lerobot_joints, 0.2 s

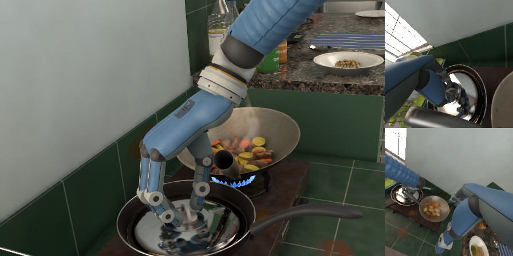R joints 153 50 40 127 -95 -57 71, 589 -285 472, 0 0 -100, 100 0 0, 154, tips 26 -17 196, 37 167 199, 7 168 200, -22 168 194. L joints 97 -19 21 46 -67 -60 103, 838 40 102, -8 7 -99, -71 -70 1, 26, tips 26 -48 198, 37 -101 200, 7 -101 200, -22 -102 194. Torso joints 289. Camera 492 677 551, 41 -83 -38, -91 -41 -7
{"right_j1.pos": 152.9, "right_j2.pos": 50.4, "right_j3.pos": 39.6, "right_j4.pos": 127.1, "right_j5.pos": -95.0, "right_j6.pos": -56.7, "right_j7.pos": 71.0, "right_grip.pos": 100, "right_thumb_x.pos": 26.3, "right_thumb_y.pos": -17.3, "right_thumb_z.pos": 196.4, "right_index_x.pos": 37.1, "right_index_y.pos": 167.0, "right_index_z.pos": 198.5, "right_middle_x.pos": 7.0, "right_middle_y.pos": 167.8, "right_middle_z.pos": 199.6, "right_ring_x.pos": -22.1, "right_ring_y.pos": 168.4, "right_ring_z.pos": 193.7, "left_j1.pos": 96.9, "left_j2.pos": -18.9, "left_j3.pos": 20.5, "left_j4.pos": 46.1, "left_j5.pos": -67.0, "left_j6.pos": -60.2, "left_j7.pos": 102.9, "left_grip.pos": 17, "left_thumb_x.pos": 26.0, "left_thumb_y.pos": -48.4, "left_thumb_z.pos": 197.8, "left_index_x.pos": 36.8, "left_index_y.pos": -100.5, "left_index_z.pos": 199.6, "left_middle_x.pos": 7.2, "left_middle_y.pos": -101.1, "left_middle_z.pos": 199.5, "left_ring_x.pos": -21.9, "left_ring_y.pos": -101.6, "left_ring_z.pos": 193.8, "t1.pos": 289.3}

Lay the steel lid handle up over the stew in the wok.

{"right_j1.pos": 152.9, "right_j2.pos": 50.4, "right_j3.pos": 39.6, "right_j4.pos": 127.1, "right_j5.pos": -95.0, "right_j6.pos": -56.7, "right_j7.pos": 71.0, "right_grip.pos": 100, "right_thumb_x.pos": 26.3, "right_thumb_y.pos": -17.3, "right_thumb_z.pos": 196.4, "right_index_x.pos": 37.1, "right_index_y.pos": 167.0, "right_index_z.pos": 198.5, "right_middle_x.pos": 7.0, "right_middle_y.pos": 167.8, "right_middle_z.pos": 199.6, "right_ring_x.pos": -22.1, "right_ring_y.pos": 168.4, "right_ring_z.pos": 193.7, "left_j1.pos": 96.9, "left_j2.pos": -18.8, "left_j3.pos": 20.6, "left_j4.pos": 46.1, "left_j5.pos": -67.0, "left_j6.pos": -60.1, "left_j7.pos": 102.9, "left_grip.pos": 11, "left_thumb_x.pos": 26.0, "left_thumb_y.pos": -52.9, "left_thumb_z.pos": 197.8, "left_index_x.pos": 36.7, "left_index_y.pos": -95.6, "left_index_z.pos": 199.6, "left_middle_x.pos": 7.1, "left_middle_y.pos": -96.9, "left_middle_z.pos": 199.5, "left_ring_x.pos": -21.8, "left_ring_y.pos": -97.4, "left_ring_z.pos": 193.7, "t1.pos": 289.3}
